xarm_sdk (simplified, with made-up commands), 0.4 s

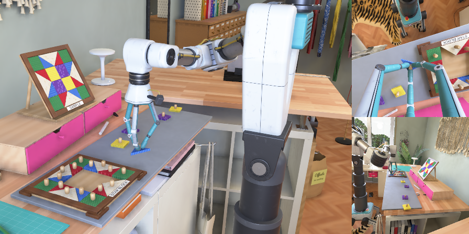R 410 -108 77, 0 0 -100, 72 69 0, 7, tips 0 -9 199, 9 5 199, -10 6 199. Base. Camera -99 801 572, 37 -86 -36, -91 -41 4
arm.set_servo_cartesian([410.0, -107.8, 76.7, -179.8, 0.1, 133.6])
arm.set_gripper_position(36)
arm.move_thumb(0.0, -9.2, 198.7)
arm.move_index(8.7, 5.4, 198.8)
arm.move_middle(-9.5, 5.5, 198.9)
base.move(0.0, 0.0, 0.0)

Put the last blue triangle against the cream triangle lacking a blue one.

arm.set_servo_cartesian([422.1, 6.0, 73.0, -180.3, 0.0, 122.9])
arm.set_gripper_position(0)
arm.move_thumb(0.0, -1.2, 195.5)
arm.move_index(-2.9, -1.4, 193.8)
arm.move_middle(3.3, -1.5, 193.3)
base.move(-0.2, -0.2, 0.0)
